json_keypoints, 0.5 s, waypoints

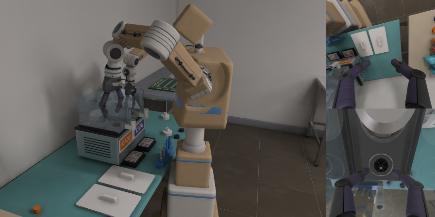R 402 -270 253, 0 0 -100, -26 -97 0, 53, tips 0 -35 146, 0 35 146. L 347 330 474, 8 -4 -100, 42 91 0, 48, tips 0 33 146, 0 -32 146. Base. Camera 77 1253 868, 7 -93 -37, -100 -9 3
{"right": {"points": [402.1, -270.1, 372.9, 412.0, -234.4, 253.0, 393.0, -305.1, 252.8], "thumb": [0.0, -35.1, 146.0], "index": [0.0, 34.7, 146.5]}, "left": {"points": [337.5, 334.2, 593.5, 362.0, 360.9, 474.1, 332.9, 298.9, 473.9], "thumb": [0.0, 33.0, 146.1], "index": [0.0, -32.1, 146.4]}, "base": [0.0, 0.0, 0.000]}

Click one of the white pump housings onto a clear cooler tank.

{"right": {"points": [401.5, -271.0, 410.5, 410.2, -239.6, 290.7, 393.6, -301.6, 290.4], "thumb": [0.0, -30.1, 146.0], "index": [0.0, 29.7, 146.5]}, "left": {"points": [337.5, 334.2, 593.4, 362.1, 361.1, 474.1, 332.9, 298.9, 473.8], "thumb": [0.0, 33.3, 145.4], "index": [0.0, -31.9, 146.4]}}
